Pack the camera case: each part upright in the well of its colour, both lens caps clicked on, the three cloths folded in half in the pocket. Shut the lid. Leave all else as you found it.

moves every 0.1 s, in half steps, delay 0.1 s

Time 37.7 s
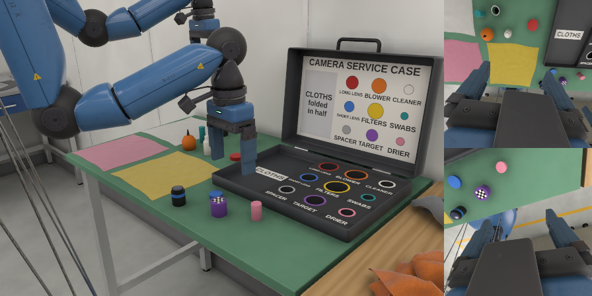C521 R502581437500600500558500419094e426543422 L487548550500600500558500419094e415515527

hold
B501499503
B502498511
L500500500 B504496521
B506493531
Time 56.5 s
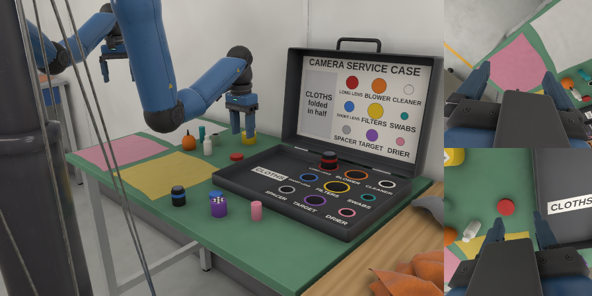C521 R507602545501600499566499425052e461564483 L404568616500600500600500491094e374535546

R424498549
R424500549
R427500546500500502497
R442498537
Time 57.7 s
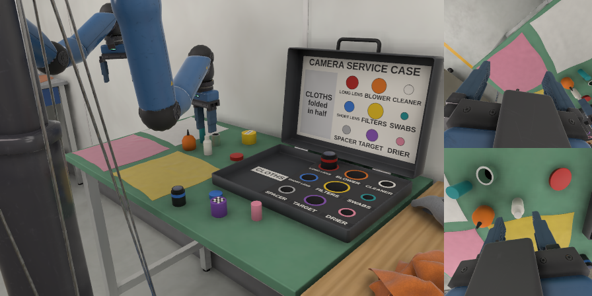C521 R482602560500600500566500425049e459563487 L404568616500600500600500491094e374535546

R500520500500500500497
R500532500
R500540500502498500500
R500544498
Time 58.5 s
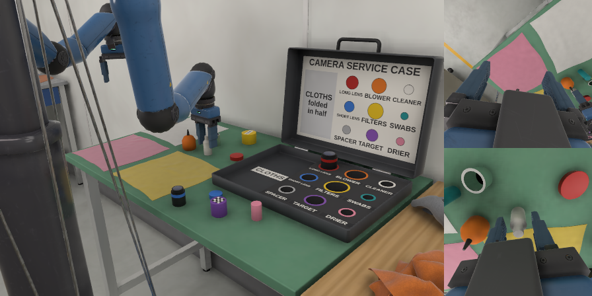C521 R482616560500600500567500426046e458564484 L404568616500600500600500491094e374535546

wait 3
R500500500500500500460
R500500500500500500460
R500498500500500500460
hold
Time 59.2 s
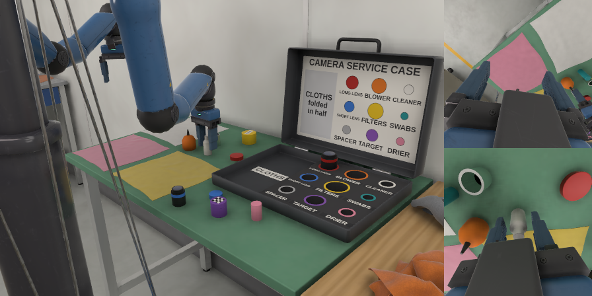C521 R482617560500600500567500426044e458564484 L404568616500600500600500491094e374535546

R500500498500500500460
R500500498500500500470
hold
R500500500
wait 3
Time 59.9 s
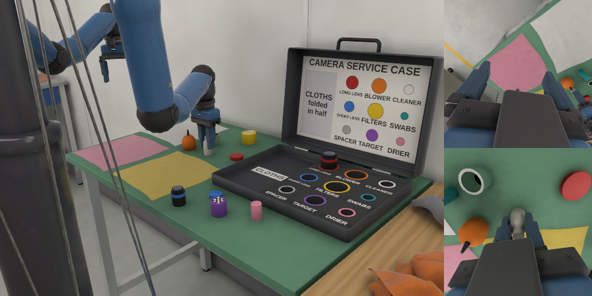C521 R482617560500600500567500426027e458564484 L404568615500600500600500491094e374535546

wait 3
R500502500
hold
hold
R504482497
R507462495500502500500
R521446482
R536442467
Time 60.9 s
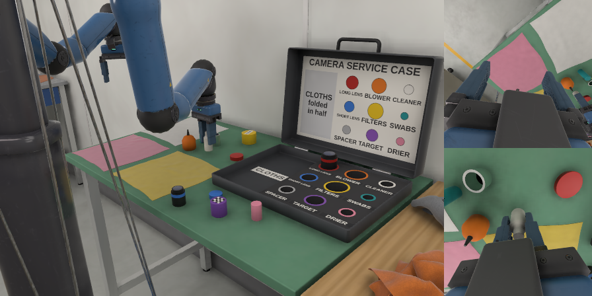C521 R485609559500600500566500425027e458564484 L404568616500600500600500491094e374535546

R552460452
R563480443
R566492441
R568498440
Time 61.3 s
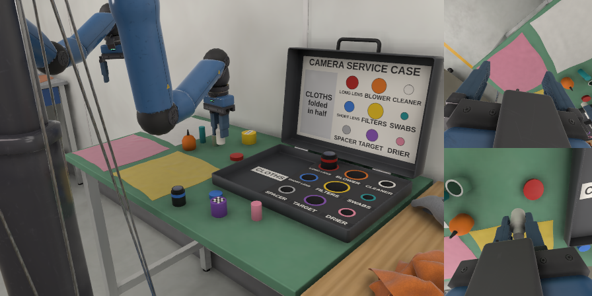C521 R498603547500600501566501425027e458564480 L404568615500600500600500491094e374535546

R568500438
R568500438
R570498438
R570498438
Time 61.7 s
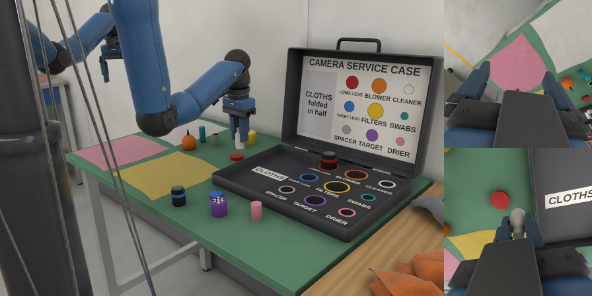C521 R513603534499600501566501425027e459564478 L404568616500600500600500491094e374535546

R568500438
R568500438
R570500438
R570500438
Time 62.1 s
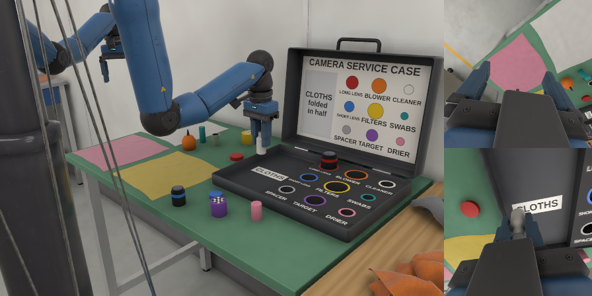C521 R528603520499600501566501425027e462564479 L404568616500600500600500491094e374535546

R568498438
R568498438
R570498440
R570498438
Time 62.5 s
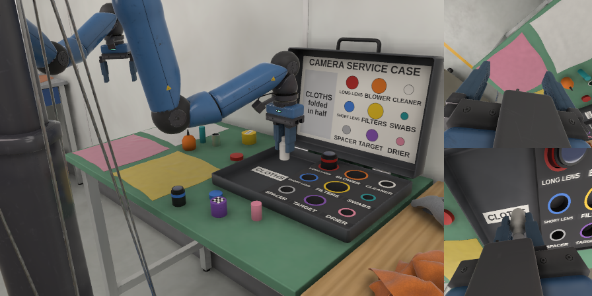C521 R543603507500600501566501425027e470563480 L404568616500600500600500491094e374535546

R570498438
R571500442
R573500446
R576500449
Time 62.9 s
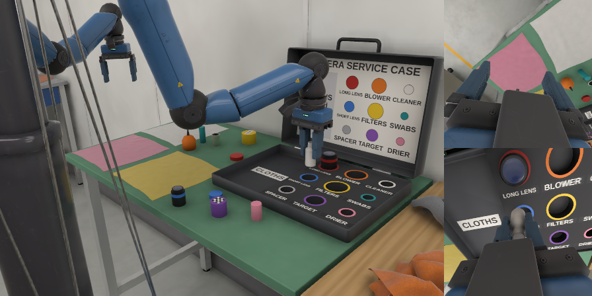C521 R558603494499600500566501425027e482560480 L404568616500600500600500491094e374535546

R579500453
R579500457
R582500460
R583500464
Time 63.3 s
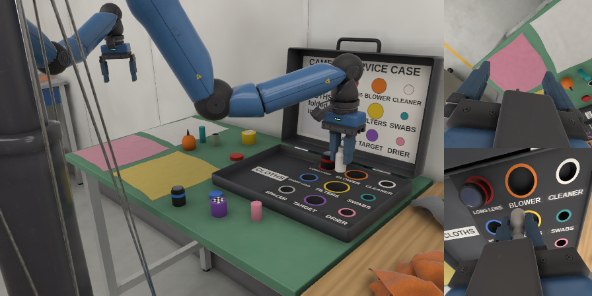C521 R576604485499600500566501425027e497554478 L404568616500600500600500491094e374535546

R583500464
R579500467
R566500473
R547498481
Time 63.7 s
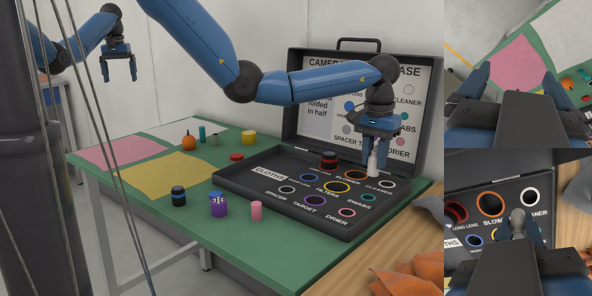C521 R593604477499600500566501425027e513543476 L404568615500600500600500491094e374535546

R522498490
R506498497
hold
hold
